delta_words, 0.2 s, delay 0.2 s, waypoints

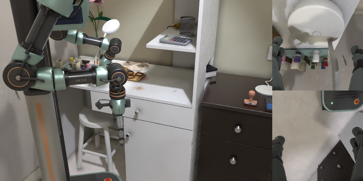R -77 616 937, 0 100 0, -15 0 99, 126, tips 0 -75 146, 12 74 147, -12 74 147. L -245 647 1602, -51 82 26, -45 0 -89, 126, tips 0 75 145, 12 -74 147, -12 -74 147. Base. Camera 1462, -1 43 90, 100 2 0

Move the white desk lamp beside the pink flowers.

R right 0 tipaway 0 L right 10 down 20 tipaway 0 B500500500
